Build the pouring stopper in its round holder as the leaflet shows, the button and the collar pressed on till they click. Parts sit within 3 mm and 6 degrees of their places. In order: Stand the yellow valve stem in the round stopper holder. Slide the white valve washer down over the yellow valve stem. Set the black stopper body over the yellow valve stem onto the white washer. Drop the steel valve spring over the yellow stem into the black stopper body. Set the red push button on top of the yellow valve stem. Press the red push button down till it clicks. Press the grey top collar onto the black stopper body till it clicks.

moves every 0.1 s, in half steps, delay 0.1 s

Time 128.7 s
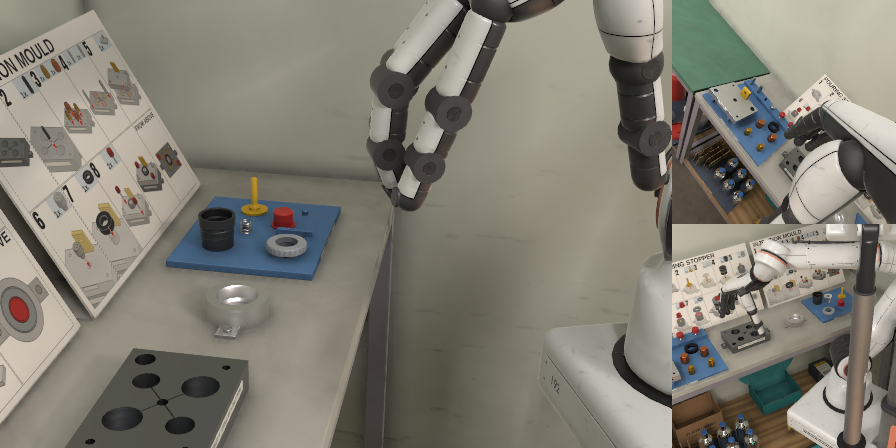C523 R531551392500600500402500481136t521485675i530648677m506649678r482650673l460647646e616503490

hold
Ri499500500m500498500
Ri497500500m500473498r500485502l500497502
Ri494500500m501437479r501441491l502469509
Ri493500499m502422446r502416458l509424494
Rm503443439r503428424l511413455
Rm502476455r501466433l506444432
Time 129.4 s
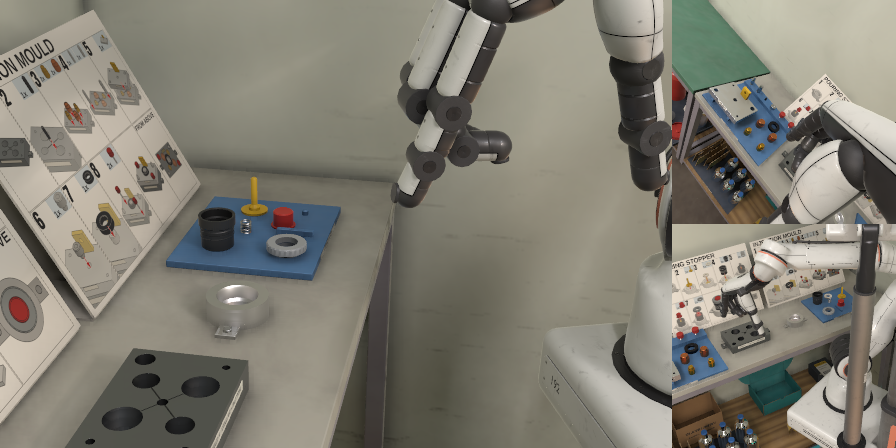C523 R531551392500600500402500482100t521484675i523644678m507567629r484564632l468571640e616503490

Rm501495482r501493463l502483451
Rm500498491r501500491l501500480
Rm500499493r501500497l501502494
R500506500m500500495
R500518500l500501496e500518500
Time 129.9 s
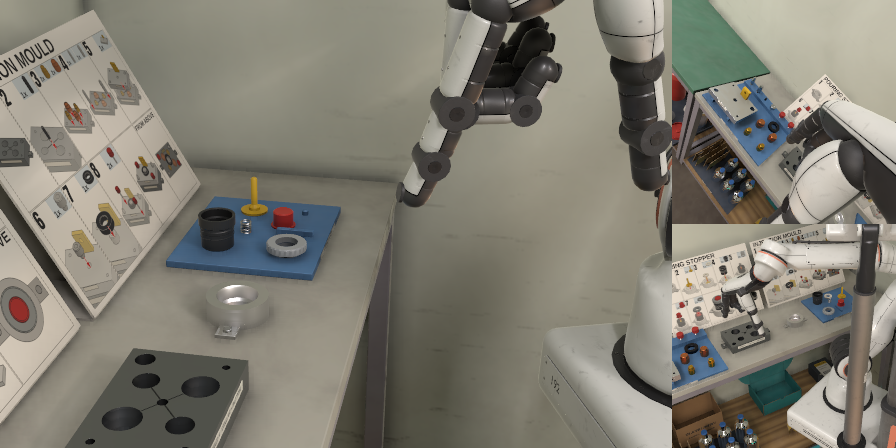C523 R531551392500600500402500481097t521484675i522643678m508561606r486557594l470555588e616503490

R499536502e500536500
R499548502e502544501
R498548501e501542502
R500542500e500542500
R500536500e500542500
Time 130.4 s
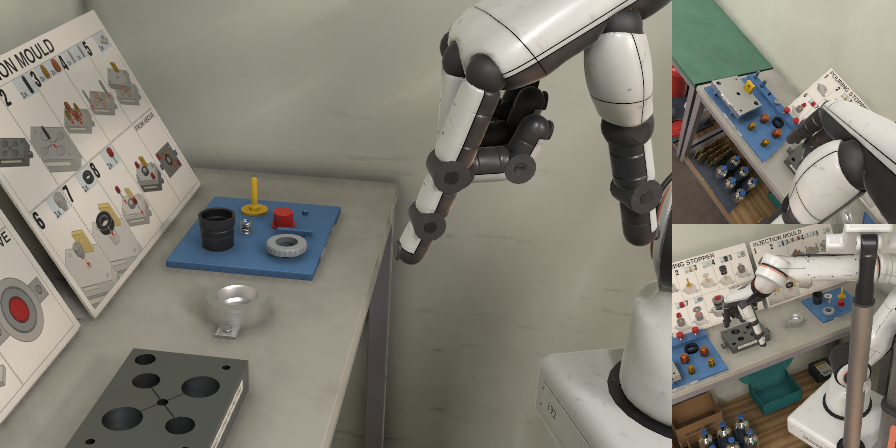C523 R531562392500600500402500481097t521484675i522643678m508562606r486557594l469555585e616511490

R499526502e499542498
R499510502
hold
R500500500
hold
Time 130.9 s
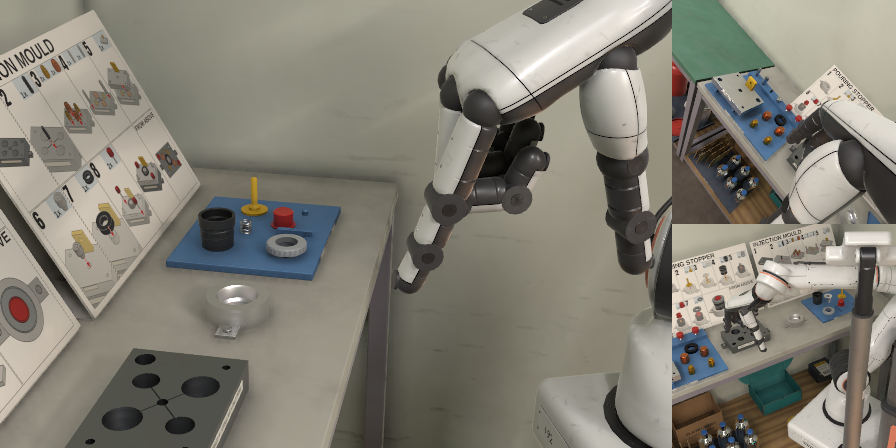C523 R531566392500600500402500481097t521484675i522643678m508562606r486557594l469555585e616519490

hold
R486500494t500503501i499499500
R467502489t500508501i499493500
R441504484500502500500t500511501i500491500
R421506488500504500500t500512500i500492499
